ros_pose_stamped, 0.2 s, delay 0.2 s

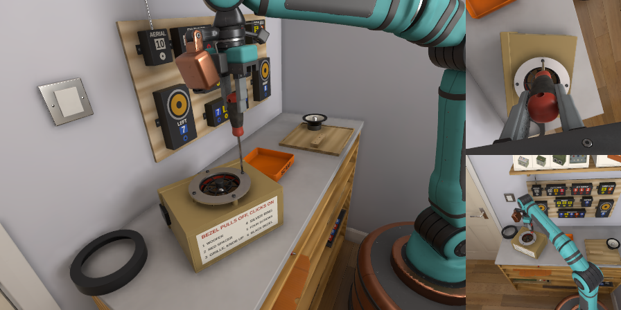R 621 342 1145, 0 0 -100, -95 31 0, 30. Camera 377 824 1301, 43 -78 -46, -90 -43 -10
pose: {position: {x: 0.6209, y: 0.3415, z: 1.1451}, orientation: {x: 0.586, y: -0.810, z: -0.002, w: 0.001}}
gripper: {position: 0.0302}

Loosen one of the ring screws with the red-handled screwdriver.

pose: {position: {x: 0.6229, y: 0.3398, z: 1.1447}, orientation: {x: 0.090, y: -0.996, z: 0.001, w: -0.001}}
gripper: {position: 0.0210}
